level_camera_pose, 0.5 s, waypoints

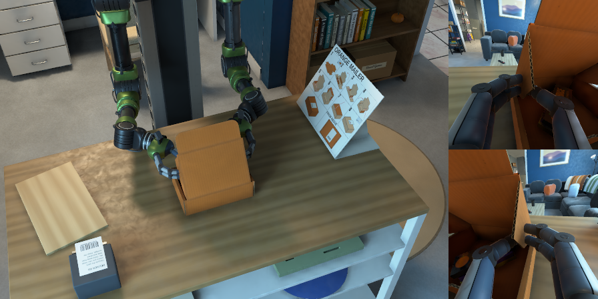R -166 1123 1054, 57 15 -81, -81 -1 -58, 0, tips 0 -7 143, 12 8 143, -12 8 145. L 36 1123 1127, 7 15 -99, -100 0 -7, 0, tips 0 7 142, 12 -8 143, -12 -8 145. Base. Camera 1241, -1 70 72, 100 2 0
R459781514557515419419499442000t500500500i500500500m500500500 L509781532507515401400500493000t500500500i500500500m500500500 B500500500

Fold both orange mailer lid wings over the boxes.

R459784515558516420419499441000t500521487i500483493m500482491 L508784533506516401400500494000t500480487i500516494m500518491
